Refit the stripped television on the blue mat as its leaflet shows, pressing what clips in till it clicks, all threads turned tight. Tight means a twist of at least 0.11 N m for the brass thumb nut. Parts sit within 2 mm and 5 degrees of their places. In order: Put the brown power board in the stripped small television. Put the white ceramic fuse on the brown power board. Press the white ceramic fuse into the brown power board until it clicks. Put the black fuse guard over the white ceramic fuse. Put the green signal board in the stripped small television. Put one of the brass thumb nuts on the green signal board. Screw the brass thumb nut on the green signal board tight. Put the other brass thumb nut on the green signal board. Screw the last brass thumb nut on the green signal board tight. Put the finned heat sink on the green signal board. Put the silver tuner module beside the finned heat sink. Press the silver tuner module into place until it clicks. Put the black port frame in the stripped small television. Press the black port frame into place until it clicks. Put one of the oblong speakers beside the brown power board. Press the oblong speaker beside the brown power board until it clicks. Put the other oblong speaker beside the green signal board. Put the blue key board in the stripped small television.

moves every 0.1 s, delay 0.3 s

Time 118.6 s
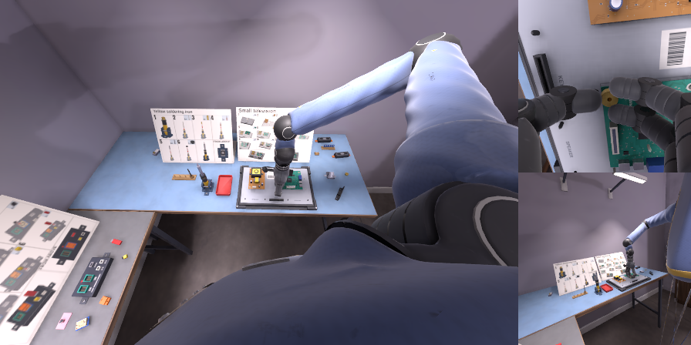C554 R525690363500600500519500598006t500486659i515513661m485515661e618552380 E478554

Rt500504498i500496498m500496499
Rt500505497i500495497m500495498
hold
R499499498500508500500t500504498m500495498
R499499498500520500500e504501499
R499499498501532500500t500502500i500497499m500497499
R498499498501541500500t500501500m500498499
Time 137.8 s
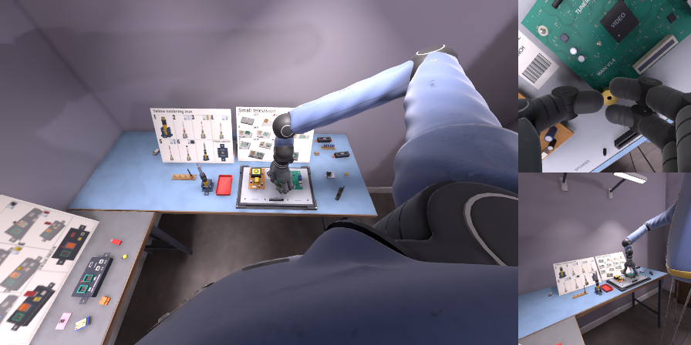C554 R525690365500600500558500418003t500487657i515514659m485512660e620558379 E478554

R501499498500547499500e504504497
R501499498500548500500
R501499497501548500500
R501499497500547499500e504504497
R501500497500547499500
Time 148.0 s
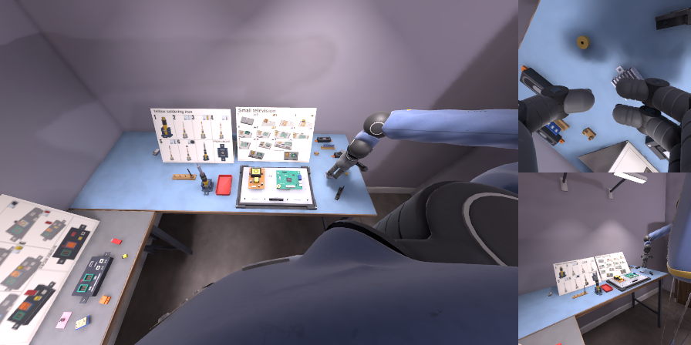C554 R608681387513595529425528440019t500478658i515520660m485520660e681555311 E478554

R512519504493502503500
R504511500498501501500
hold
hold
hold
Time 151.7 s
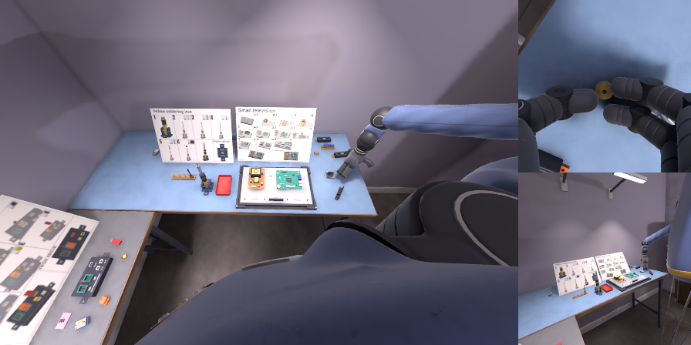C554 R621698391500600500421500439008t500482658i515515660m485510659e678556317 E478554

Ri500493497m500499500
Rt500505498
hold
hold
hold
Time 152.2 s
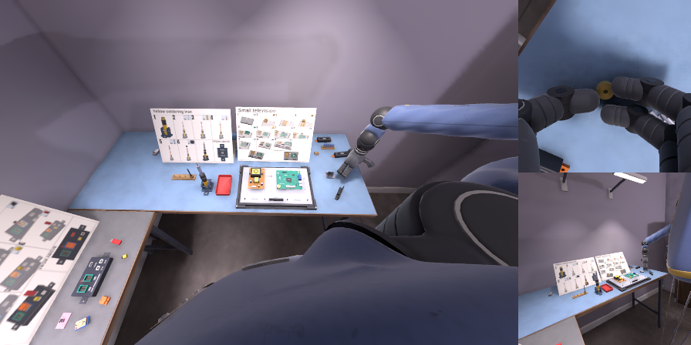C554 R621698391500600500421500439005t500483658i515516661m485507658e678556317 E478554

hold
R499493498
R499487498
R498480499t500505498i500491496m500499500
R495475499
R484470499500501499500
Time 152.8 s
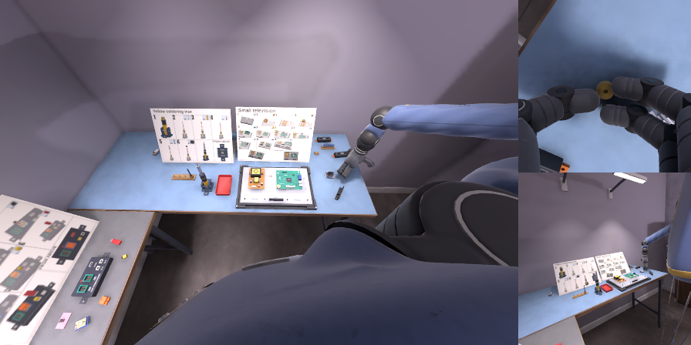C554 R621697390500600500421500439005t500484658i515516661m485506658e678556316 E478554

R470467499499502499500
R454473499499502500500
R443482499499503500500
R437490498499504500500
R436496498500504500500
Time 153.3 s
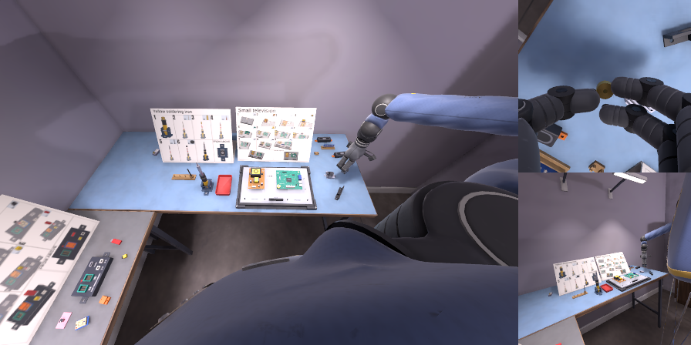C554 R614683391500600500420500440005t500483659i515515661m485506658e678555316 E478554

R437498498500503500500e469494549
R438499497499503500500
R432498498500503500500
R440501499500502500500
R456505498
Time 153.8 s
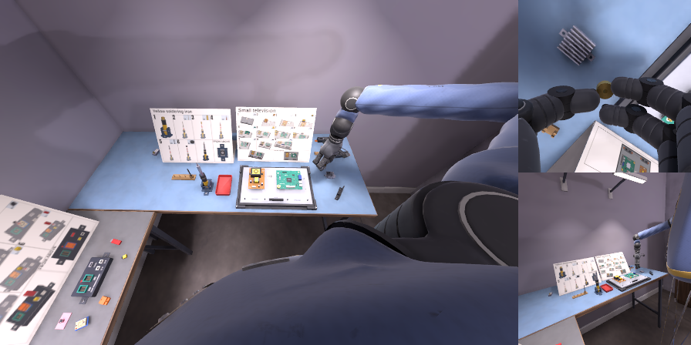C554 R583679390500600500416500445005t500483659i515515661m485505658e667555336 E478554

R469508497500501501500
R483512498e487505512
R495513499e494502505
R500508499e499503500
hold
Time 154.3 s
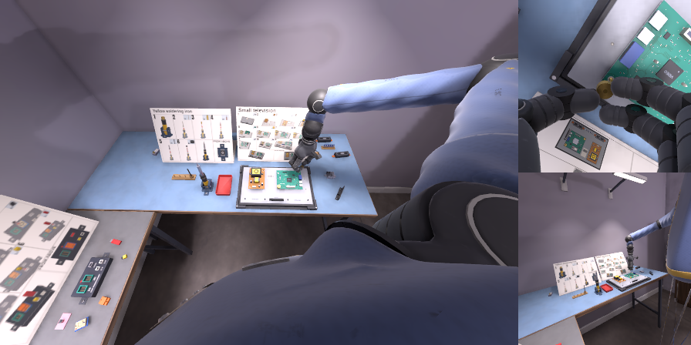C554 R554681389500600499414500449005t500483659i515515661m485505658e649556358 E478554

hold
hold
hold
hold
R500498498
hold
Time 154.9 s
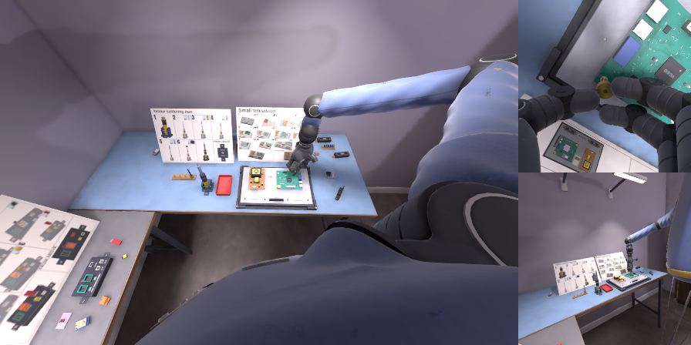C554 R553686390500600500414500449005t500483659i515515661m485505658e646557360 E478554

hold
hold
R501501498499500503500
R502503497498500506500
R502501497
hold
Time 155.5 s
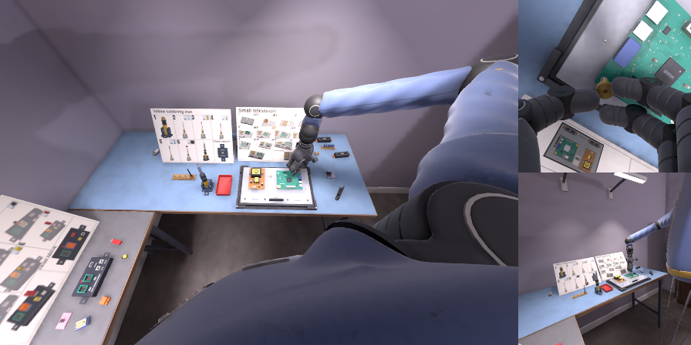C554 R553686390499600499414499449005t500483659i515515661m485505658e647557360 E478554

R499498499500500501500
hold
hold
hold
hold
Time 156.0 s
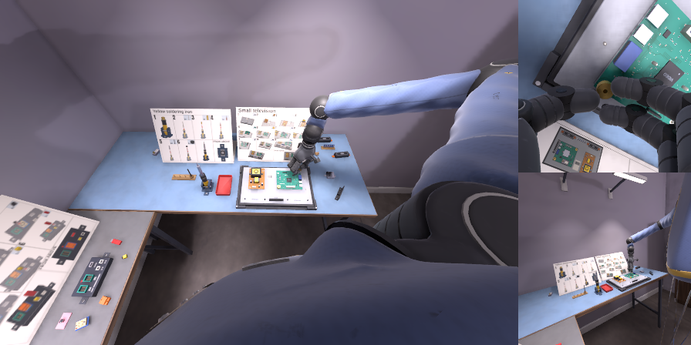C554 R554687389494600498414493449005t500483659i515515661m485505658e651557356 E478554

R499499499
R499501499
R499503499
R500503499i500491495
R500502498
R500501498t500505498
R500498499
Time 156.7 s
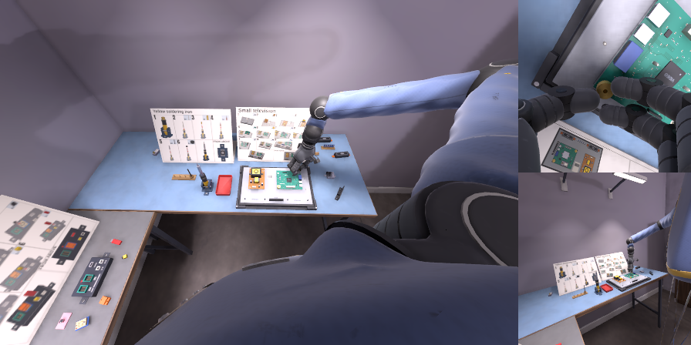C554 R553688389494600498414493449005t500483659i515515661m485505658e651558356 E478554

hold
Ri500490494
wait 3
R501499499500520500500
R502499499500540499500
R502500498500546499500
R502500498500546500500e505501495
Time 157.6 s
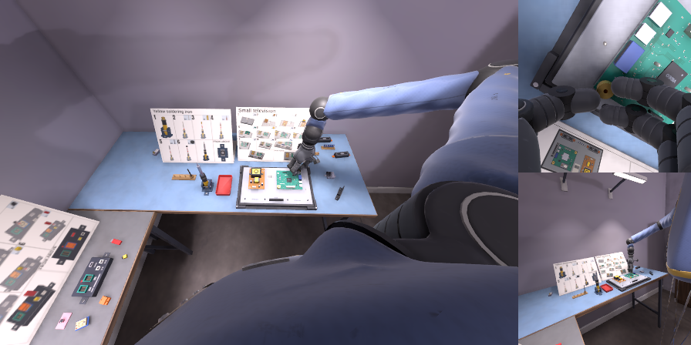C554 R553688389494600498414493449004t500484659i515516661m485505658e651558356 E478554

R502500498500546500500
R502500497500546500500
R502500497501538500500
R501500498500519499500
R500500499500505500500
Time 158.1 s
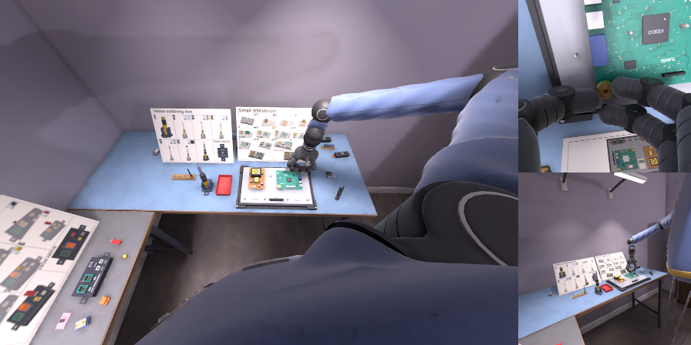C554 R555688389494600503405494529004t500484659i515516661m485505658e653559354 E478554

hold
hold
R500498499500500500500
hold
hold
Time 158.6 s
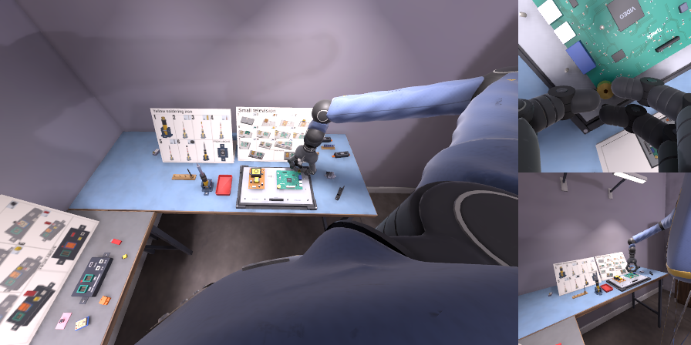C554 R556688389495600505421493561004t500484659i515516661m485505658e653560353 E478554

hold
R500498499500500500500
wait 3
Rt500503499i500491495
Rt500501499i500497498
Rt500499500i500501500m500501500
Rt500498500i500502500m500502500
Rt500496500i500504500m500504500
Ri500504500m500504500
Ri500502500m500506501
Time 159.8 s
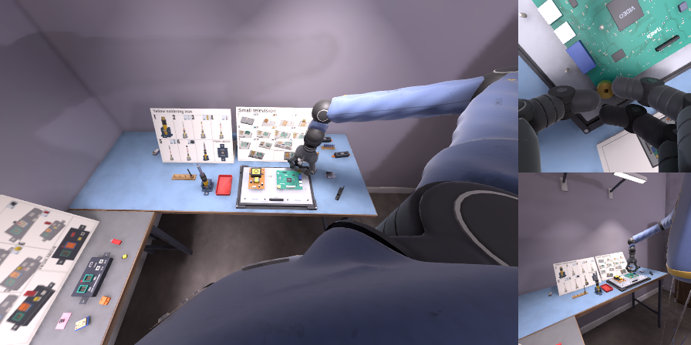C554 R556688389495600504421494562005t500484659i515516661m485506658e653560353 E478554

Rt500500499i500498499m500507501
Rm500506501
Rt500501500m500504501
hold
R499499499500498500500
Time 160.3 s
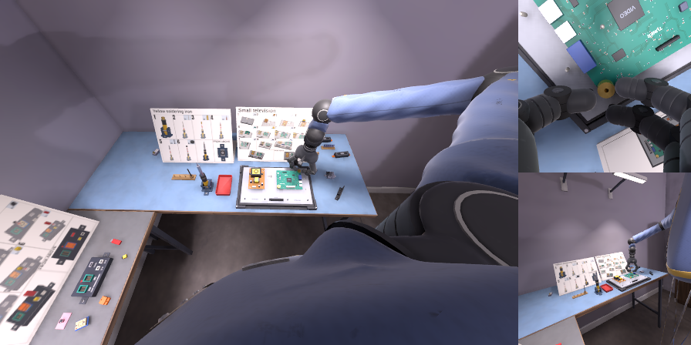C554 R556688389495600504421494561013t500480659i515519661m485514659e653560353 E478554

R499500499500493500500
R499498498498480501500
R499496498496466503500
R499495499495458503500
R499497499495455502500e493496508
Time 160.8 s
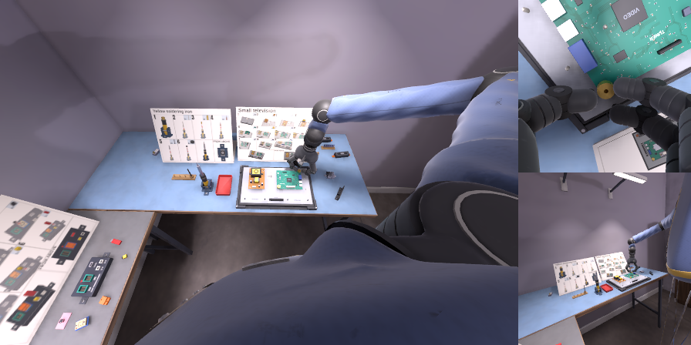C554 R555689389495600503416494554013t500481659i515518660m485516660e653560353 E478554

R498498499495454501500
R499499499496452500500
R499499499498451500500e482497517
R500499499499452502500
R499498499500453504500
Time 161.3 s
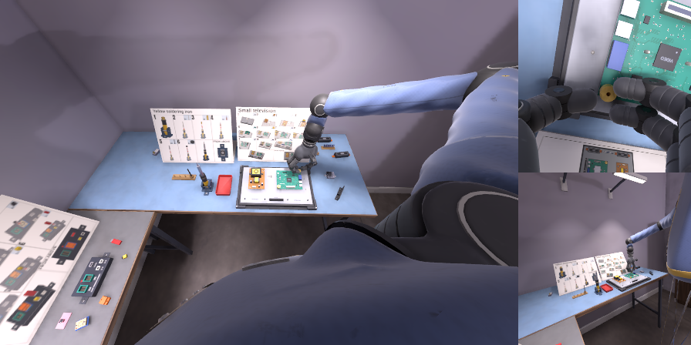C554 R555688388495599489404492474013t500481659i515518660m485516660e650559356 E478554

R499499499500454506500e497497503
R498499500500454507500m500501501
R498498500500455507500
R497498499500455506500e498496502
R497498499501454506500
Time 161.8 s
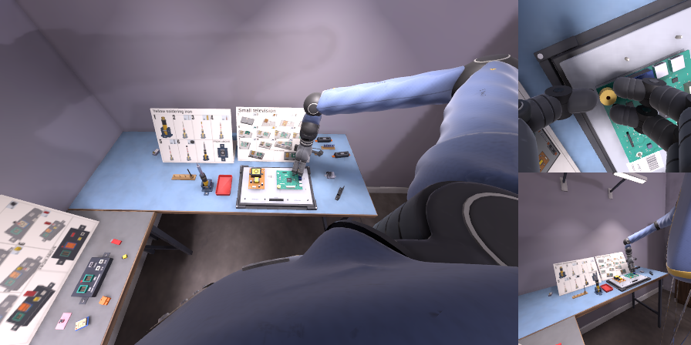C554 R555688388500599486463487408013t500481659i515518660m485516660e645557361 E478554

R497499498501455507500
R498498498500455507500e499497501
R498498498500454507500
R498498498500454507500
R499499497500455507500e500498500
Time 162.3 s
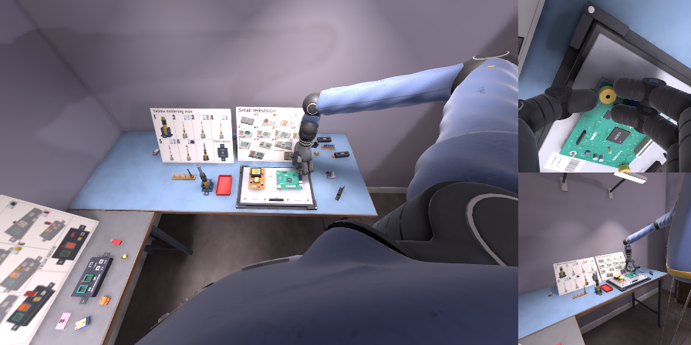C554 R554688388500599486549488414014t500481659i515518660m485517660e644556362 E478554

R499498497500455507500
R499498497500454507500
R499498496500455507500e500496500
R500498496501455507500e500494501
R500498497501455507500
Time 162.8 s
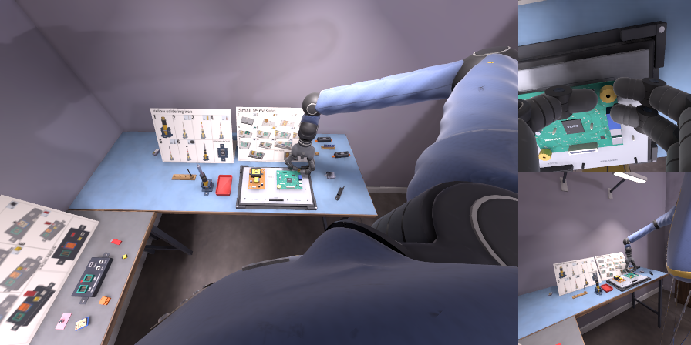C554 R553688388499599486599499484014t500481659i515518660m485517661e643554363 E478554

R500500497500455506500
R501503497500454506500
R501502498500465505500
R500500499500484503500
hold
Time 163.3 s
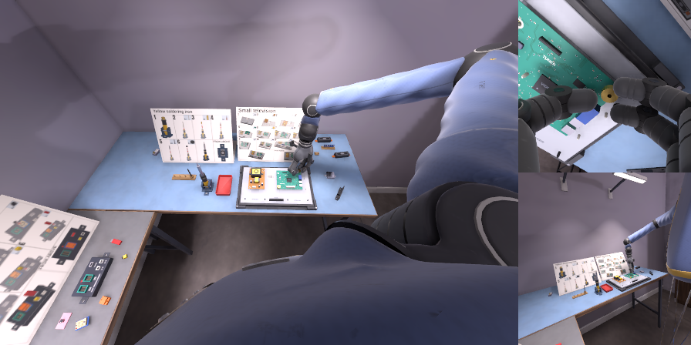C554 R553688386500599486574510566014t500481659i515518660m485517661e642552364 E478554

hold
Rt500505500i500495500m500495500
Rm500494500
R499499498t500505500i500495500
Rt500504499i500501499m500494499
Rt500499499m500494499
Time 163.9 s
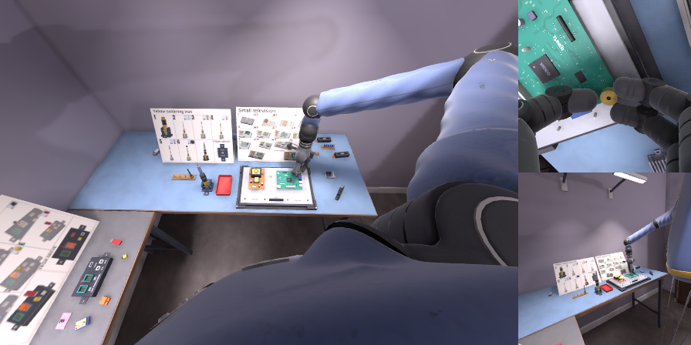C554 R554689386499599486556512582012t500482659i515517660m485516661e643552364 E478554

Rt500500499i500497499m500498499
R499499499500502499500t500502498i500495498m500498498
R498499499500511498500e498499502
R498499499500523497500t500503498i500495498m500497498
R498499499500534495500m500496498
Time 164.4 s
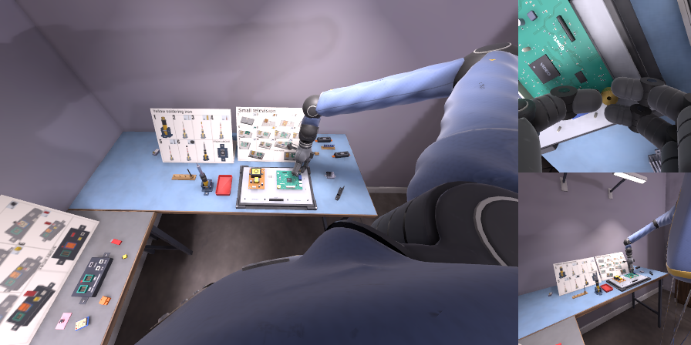C554 R554689386499599486557512581005t500486658i515515660m485511661e643552363 E478554

R498499500500542493500t500502500i500497499m500498499
R498499501500546493500i500497499e499503501
R498499501501546493500m500498499
R499499501501546493500
R499500501500546493500
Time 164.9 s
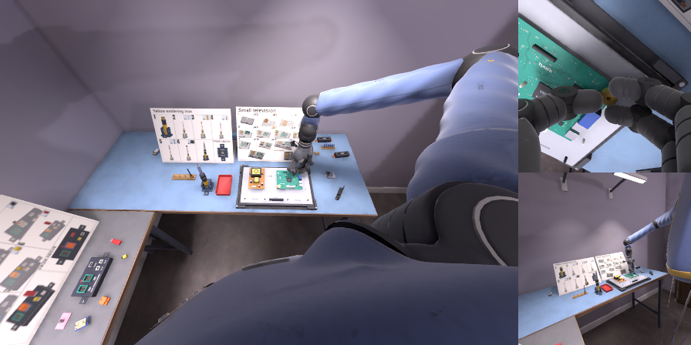C554 R553689387499599486590507544003t500487657i515513660m485511660e642553364 E478554

R500500501500546493500e500503500
R500500501500546493500
R500500501500546493500
R501499500500546493500
R502499500500546493500e501503499
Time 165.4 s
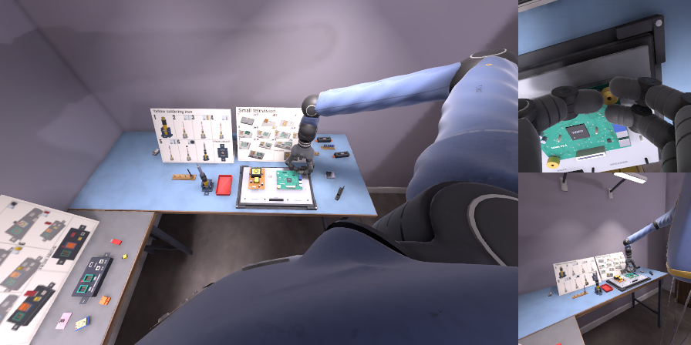C554 R553689388499599486590495457003t500487658i515514661m485511660e643555364 E478554

R502500499500545492500t500502499i500495497m500497499
R502499499500545492500
R502499499500546493500e502504498
R502499498500546493500t500504498i500494496m500496498
R502499498500546493500
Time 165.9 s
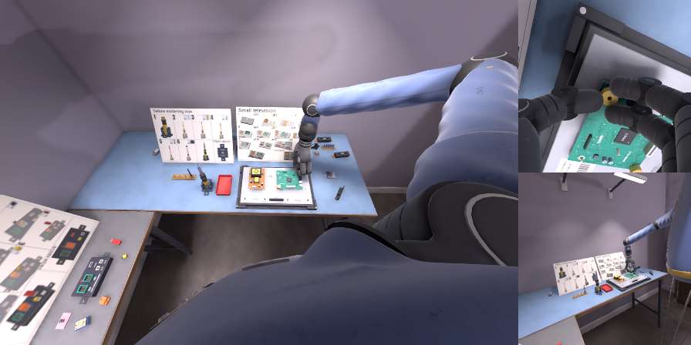C554 R554689389499599486523487404003t500487658i515514661m485511660e643557363 E478554

R501500498500546493500e502504498
R501500497500546493500
R501499497500546493500
R501499497500545493500e501502499
R501500496500545493500
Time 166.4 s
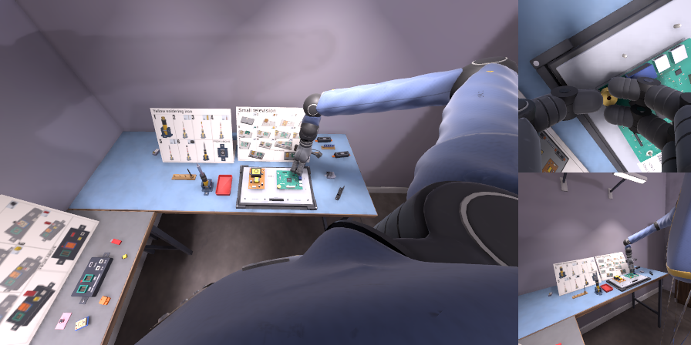C554 R555689388500599486437489423002t500487658i515513660m485510659e645559361 E478554

R500500496500546493500
R500500496500546493500
R500500496500546493500e501502499
R499500496500546493500t500502499i500499500m500498500e501502499
R499500496500546493500e501502499
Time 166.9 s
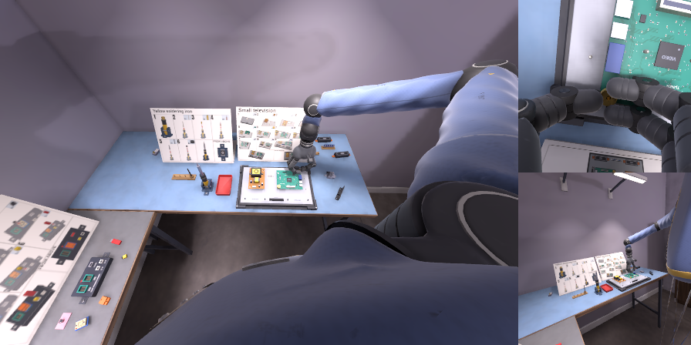C554 R555689387500599486400500501001t500487658i515511659m485510659e646560361 E478554

R499500496500545494500
R499500496500537495500
R499500497500518497500
R499500497499504499500
hold
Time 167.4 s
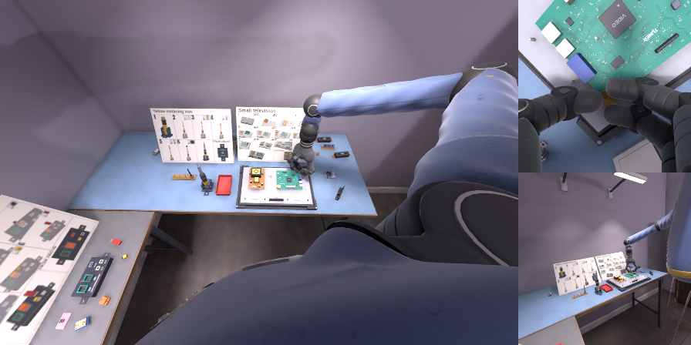C554 R555689387500599486438511578001t500487658i515510658m485510659e646562360 E478554

Rt500503498i500498500m500497499
R500499497500498500500t500502499i500499501m500498500
R500496497500495500500t500499500i500502501m500501500
R500495498500486502500t500496501i500505502m500505501
R500497499501470505500t500494501i500506501m500506500
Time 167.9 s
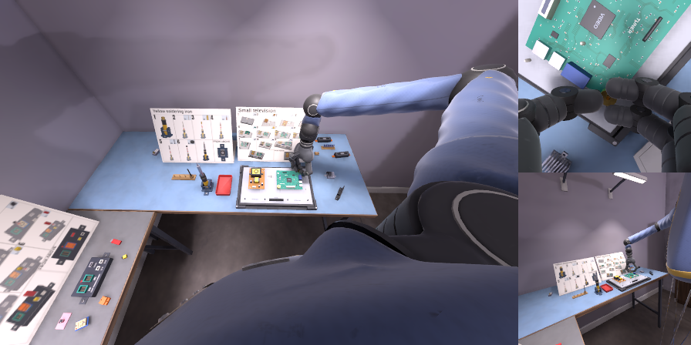C554 R555689386500599485452513587001t500487658i515510658m485510659e646562360 E478554

R500498499501458506500m500506501e499496501
R500498500500454507500m500505501
R498498501500454507500m500505501
R499499500500454507500m500505501
R499499500500454506500e497496503
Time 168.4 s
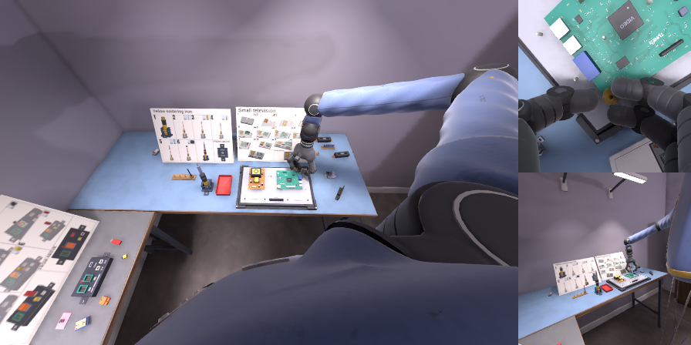C554 R555688386500599486421508560011t500482658i515516660m485514659e646561360 E478554

R499498501500454506500m500500501
R499498501500455507500m500498500
R499499500500455507500
R499499500501455507500e498497502
R498499501501455507500
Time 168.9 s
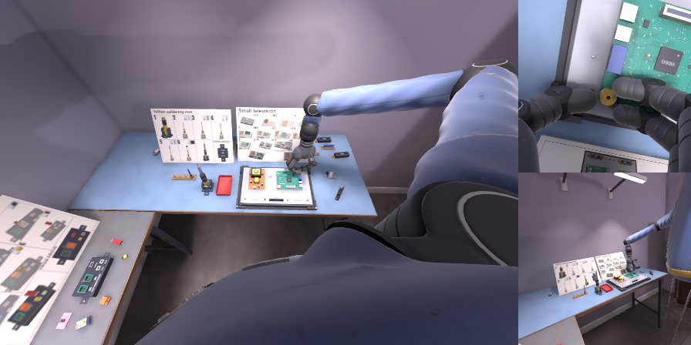C554 R555689388500599486403497476015t500481658i515517660m485519660e645560361 E478554

R497498501500455507500
R497498499500455506500e498497502
R498499499501455506500
R498499499500455506500
R497498498500455507500e498496502
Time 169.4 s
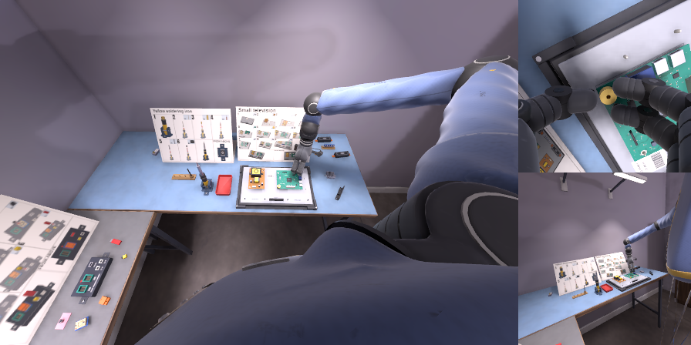C554 R555688388499599486458487410014t500481658i515517660m485517660e645558361 E478554

R497498499500455507500
R498498498500455507500
R498498498500454507500
R499498498501455507500e499496501
R499498497501455507500
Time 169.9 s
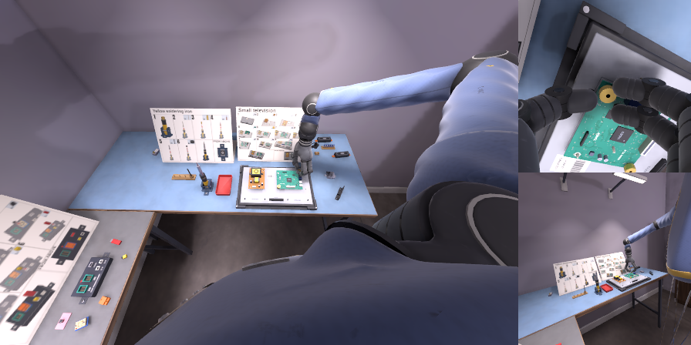C554 R554688388500599486544488411014t500481658i515517660m485517660e643556363 E478554

R499498496500455506500
R499499496500455506500
R499499497500455507500e500497500
R500498497500455507500
R500498497500455507500
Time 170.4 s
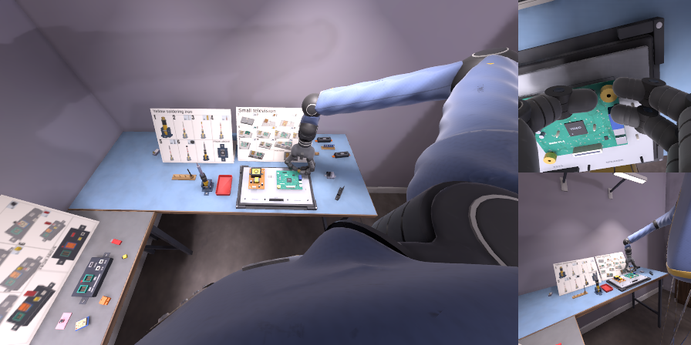C554 R553688387500599486598497478014t500481658i515517660m485517660e643555364 E478554

R500501497500455507500e499497502
R501503497500455507500
R501501498500467505500
R500500498500486502500
hold
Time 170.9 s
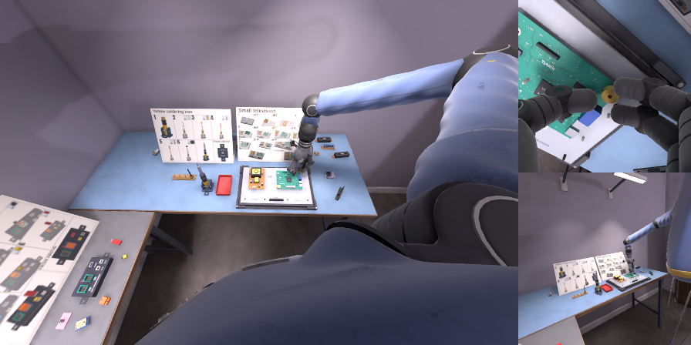C554 R553688386499599486579509561014t500481658i515518660m485517660e642552364 E478554

hold
Ri500499500m500499500
Rt500505500i500494500m500495500
hold
Ri500498500m500499500
Rt500504500i500501499m500501500
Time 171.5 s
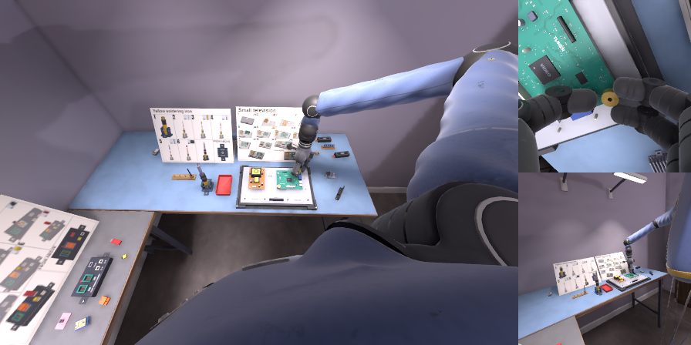C554 R553689386499599486556512582014t500481658i515517660m485517660e642552364 E478554

Rt500499499i500498498m500498499
Rt500501498i500495498m500496498
Rt500502497i500493497m500494497
Rt500503498
R499498498500507499500i500495498
R498498499500518497500t500503499
R498498499500530495500m500497499
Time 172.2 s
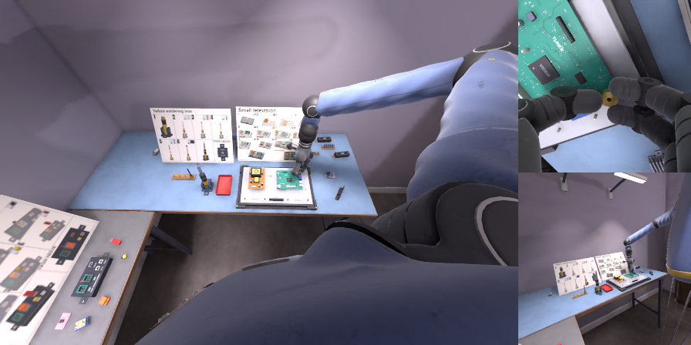C554 R554689386499599486557512582004t500487657i515513660m485513659e642552364 E478554

R498498500501540494500i500495498e500503500
R498499500501545493500i500496498
R499499500500547493500t500501500i500497499m500498500
R499499501500547493500e500504500
R500499501500546493500
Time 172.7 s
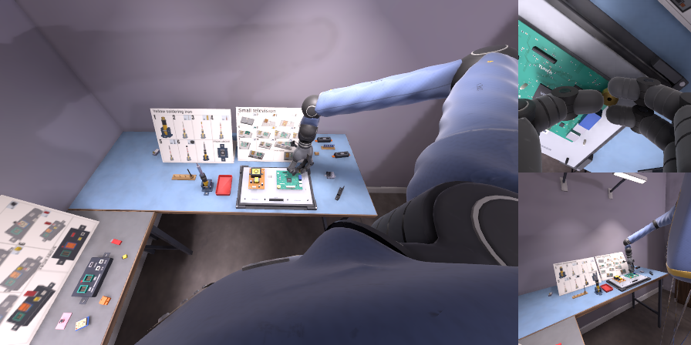C554 R553690387499599486590507543003t500488657i515512660m485513659e642554364 E478554

R500499500500546493500
R500500500501546493500
R501500500501546493500e501503499
R501499500500546493500
R501499499500545493500
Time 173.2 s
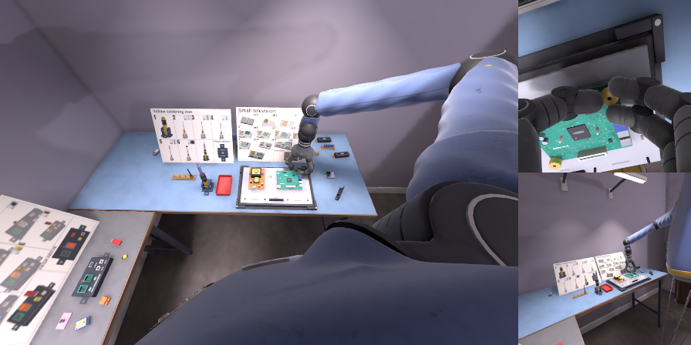C554 R553690388499599486589495456003t500487657i515513661m485512660e643556363 E478554

R501499499500546493500t500502500i500495497m500497499
R501500499500546493500e501503499
R501499498500546493500
R501499498500546493500t500504499i500494496m500497499
R501499498499546493500e501503499
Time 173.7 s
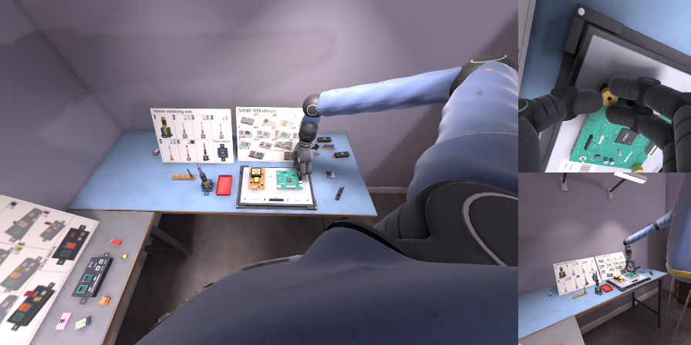C554 R554690388499599487520487403003t500487657i515513662m485512659e644558362 E478554

R502500498499546493500
R501500497500545492500
R501500497500546492500
R501500497500546493500e501502499
R501500497500546493500
